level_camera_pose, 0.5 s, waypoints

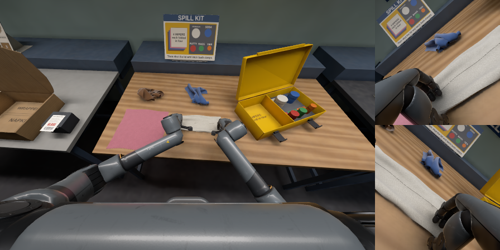R 197 637 398, 1 100 4, 7 -4 100, 27, tips 17 25 123, 25 68 124, 6 69 124, -13 40 67. L -53 637 433, 0 100 5, -5 5 -100, 37, tips 17 -20 124, 26 -73 125, 6 -73 125, -13 -40 66. Base. Head 0 55. Camera 660, 0 82 57, 100 0 0
R549659350501600504507496600027t500500500i500500500m500500500r500500500 L487659358500600505495505400037t500500500i500500500m500500500r500500500 B500500500 E500500

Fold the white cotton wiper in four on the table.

R549661350501600504507496600026m500499501 L487661358500600505495505400035t500498500i500502500m500502500
